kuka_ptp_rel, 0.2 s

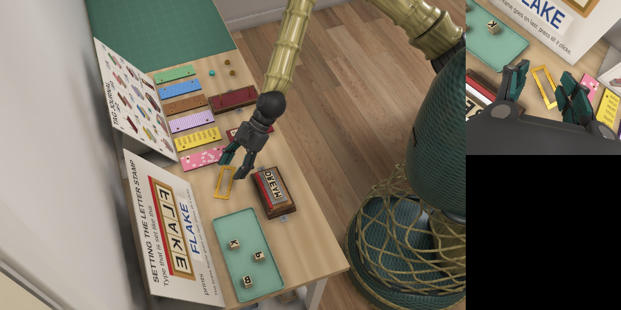R joints 126 20 49 115 63 24 69, 740 114 97, 47 49 -73, 73 -69 1, 60. Torso joints 509. Camera 600 847 1203, 11 -57 -81, -99 -10 -6

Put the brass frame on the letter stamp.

PTP_REL {A1 5.14, A2 -5.64, A3 -9.14, A4 -2.70, A5 12.42, A6 -15.01, A7 -14.23}
